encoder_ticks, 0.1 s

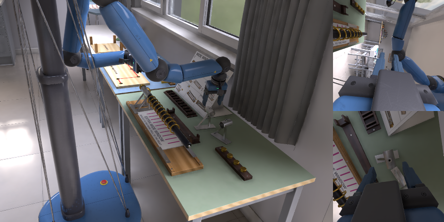R joints 0 27 69 15 -94 -78, 604 -160 158, 3 26 -97, 98 -18 -2, 70. L joints 13 -22 111 90 -91 -1, 334 44 294, 21 -98 0, 0 0 100, 22. Torso joints 763. Base. Camera -132 -1263 781, 36 81 -46, 92 -38 4
2049,2355,2828,2217,983,1157,70,2192,1793,3314,3072,1015,2033,22,763,0,0,2048

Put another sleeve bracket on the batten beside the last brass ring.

2048,2367,2805,2218,993,1108,70,2192,1793,3314,3072,1014,2033,22,763,0,0,2048
